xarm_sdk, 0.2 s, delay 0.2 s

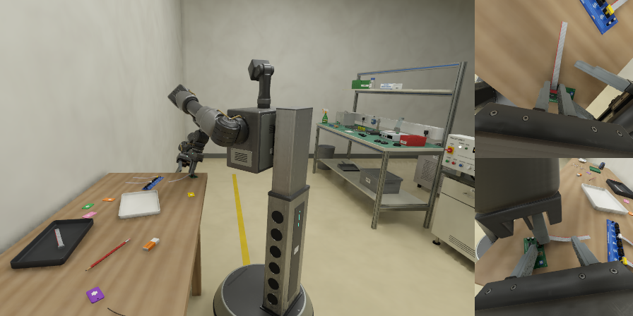R 502 97 33, -67 57 -47, 43 82 39, 67. L 466 93 39, 11 29 -95, 94 -33 1, 16. Base. Camera -628 1075 513, 59 -76 -26, -79 -61 2
right.set_servo_cartesian([501.9, 96.9, 32.7, 140.8, -52.2, -174.7])
right.set_gripper_position(520)
left.set_servo_cartesian([466.0, 92.8, 39.0, 179.5, -18.1, 70.7])
left.set_gripper_position(122)
base.move(0.0, 0.0, 0.0)

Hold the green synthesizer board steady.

right.set_servo_cartesian([501.5, 97.6, 23.0, 140.6, -51.1, -174.6])
right.set_gripper_position(534)
left.set_servo_cartesian([470.3, 93.0, 35.4, 179.6, -18.1, 70.7])
left.set_gripper_position(1)
